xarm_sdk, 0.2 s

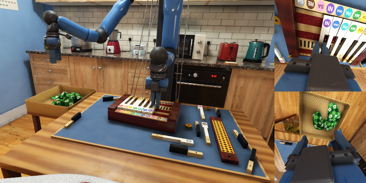R 622 -159 227, 0 0 -100, -50 -87 0, 94. L 349 395 80, 0 0 -100, 53 -85 0, 11. Base. Camera 886 913 401, -60 -73 -33, -78 63 3
right.set_servo_cartesian([622.4, -159.2, 227.3, 179.9, 0.2, -30.1])
right.set_gripper_position(850)
left.set_servo_cartesian([349.0, 395.2, 80.4, 179.9, 0.0, 31.9])
left.set_gripper_position(104)
base.move(0.0, 0.0, 0.0)

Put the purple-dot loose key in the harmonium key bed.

left.set_servo_cartesian([348.6, 394.5, 79.7, 179.9, 0.0, 32.0])
left.set_gripper_position(194)
base.move(0.2, 0.0, 0.0)
